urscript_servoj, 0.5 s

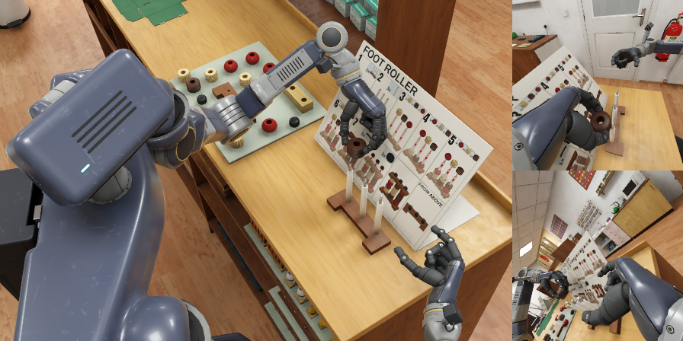R joints 28 35 -51 65 116 -58 -1, 533 30 1022, -36 93 0, 93 36 0, 50, tips 15 3 124, 15 91 125, 6 44 75, -10 40 66, -21 39 60. L joints 56 54 -40 79 83 -103 -18, 476 282 1048, -30 -40 -87, -80 60 1, 35, tips 15 -21 124, 24 -71 125, 6 -71 125, -10 -43 56, -22 -42 51. Torso joints 630. Base. Camera 231 -490 1972, 1 63 -78, 99 -14 -10
servoj([0.4896, 0.6069, -0.8847, 1.1392, 2.0329, -1.0062, -0.0188]) # right
rq_move(123) # right
set_thumb([0.015, 0.003, 0.124]) # right
set_index([0.015, 0.091, 0.125]) # right
set_middle([0.006, 0.044, 0.075]) # right
set_ring([-0.010, 0.040, 0.066]) # right
set_little([-0.021, 0.039, 0.060]) # right
servoj([0.9739, 0.9372, -0.6925, 1.3730, 1.4462, -1.8051, -0.3154]) # left
rq_move(161) # left
set_thumb([0.015, -0.021, 0.124]) # left
set_index([0.024, -0.071, 0.125]) # left
set_middle([0.006, -0.071, 0.125]) # left
set_ring([-0.010, -0.043, 0.056]) # left
set_little([-0.022, -0.042, 0.051]) # left
set_torso([0.630])
set_base([0.000, 0.000, 0.0000])

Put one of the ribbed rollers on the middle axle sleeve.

servoj([0.4914, 0.6050, -0.8859, 1.1431, 2.0311, -1.0055, -0.0181]) # right
set_middle([0.006, 0.043, 0.075]) # right
set_ring([-0.010, 0.040, 0.067]) # right
set_little([-0.021, 0.039, 0.059]) # right
servoj([0.7154, 1.1538, -0.8174, 1.0310, 1.6317, -1.8658, -0.6288]) # left
rq_move(202) # left
set_thumb([0.016, -0.039, 0.120]) # left
set_index([0.023, -0.062, 0.123]) # left
set_middle([0.006, -0.063, 0.123]) # left
set_base([0.000, 0.000, -0.0002])
